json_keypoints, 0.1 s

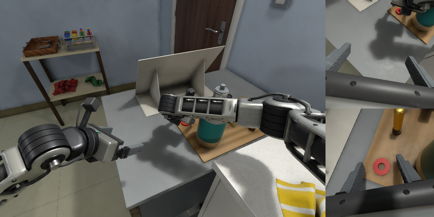R 572 -245 843, 41 -50 -76, -77 -63 0, 64. L 434 14 949, 50 -54 -67, -73 -68 0, 110. Base. Head -15 40. Camera 122 -22 1309, 74 -20 -64, -26 -97 0
{"right": {"points": [522.7, -184.4, 934.2, 604.3, -218.2, 842.8, 539.6, -271.3, 843.0]}, "left": {"points": [373.7, 79.1, 1030.1, 386.5, -30.3, 949.6, 481.7, 58.2, 949.2]}, "base": [0.0, 0.0, 0.000], "head": [-0.263, 0.698]}

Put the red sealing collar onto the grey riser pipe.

{"right": {"points": [523.0, -186.1, 921.0, 604.8, -219.7, 829.7, 540.3, -272.9, 829.8]}, "left": {"points": [373.6, 79.2, 1030.3, 386.4, -30.2, 949.8, 481.5, 58.3, 949.5]}}
